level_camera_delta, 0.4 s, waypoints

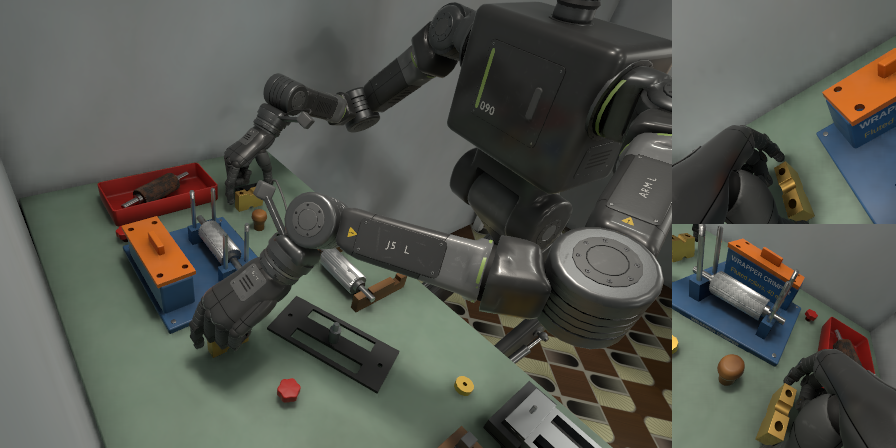R -114 510 754, 9 99 -13, -79 0 -61, 48, tips 15 4 124, 15 90 126, 6 43 74, -10 40 66, -21 39 60. L -86 503 392, -10 99 13, 79 0 62, 47, tips 15 -4 124, 16 -90 126, 6 -43 74, -10 -41 66, -21 -39 60. Base. Camera 544, 9 60 80, 99 -14 0

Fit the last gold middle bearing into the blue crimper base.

R500500500501501500499t500500500i500500500m500500499r500500500l500500500 L500507500499500499499t500497500i500502500m500500500l500500500 B500501500
